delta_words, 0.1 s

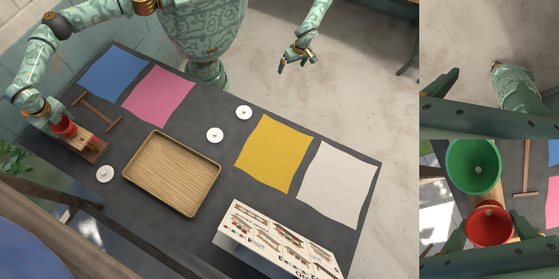R -574 816 405, 1 100 0, 49 0 87, 76. L 372 949 774, 0 100 0, -93 0 -36, 110. Base. Camera 1035, -2 92 39, 100 2 0

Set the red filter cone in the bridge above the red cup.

R down 2 tipaway 0 close 3 L right 0 B500500500
